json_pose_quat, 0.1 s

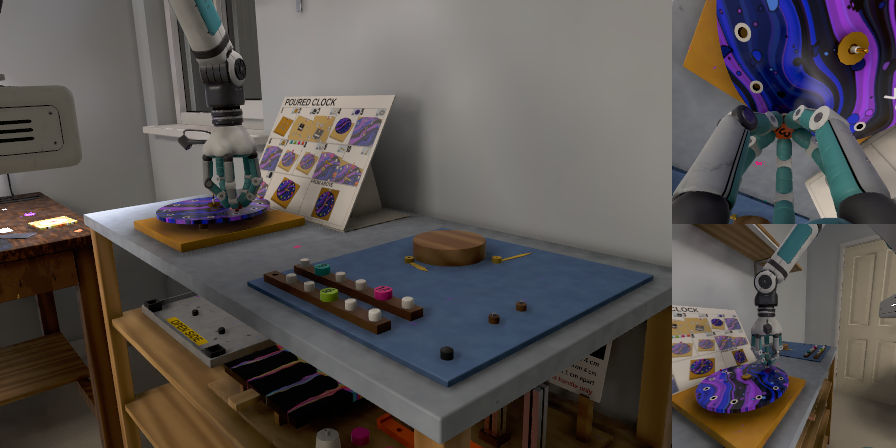R 533 293 76, 0 -1 -100, 96 -28 0, 18, tips 0 -16 146, 15 -5 146, 10 14 146, -11 15 146, -17 -5 146. Base. Camera 19 -708 295, 59 77 -24, 79 -61 -4
{"arm": {"position": [0.533, 0.293, 0.076], "rotation": [0.004, 0.801, 0.598, -0.001], "gripper": 0.018, "thumb": [0.000, -0.016, 0.146], "index": [0.015, -0.005, 0.146], "middle": [0.010, 0.014, 0.146], "ring": [-0.011, 0.015, 0.146], "little": [-0.017, -0.005, 0.146]}, "base": [0.000, 0.000, 0.000]}

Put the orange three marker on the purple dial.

{"arm": {"position": [0.534, 0.296, 0.072], "rotation": [-0.001, 0.803, 0.596, -0.001], "gripper": 0.003, "thumb": [0.000, -0.007, 0.142], "index": [0.005, -0.001, 0.141], "middle": [0.002, 0.004, 0.140], "ring": [-0.004, 0.005, 0.140], "little": [-0.005, 0.000, 0.139]}}
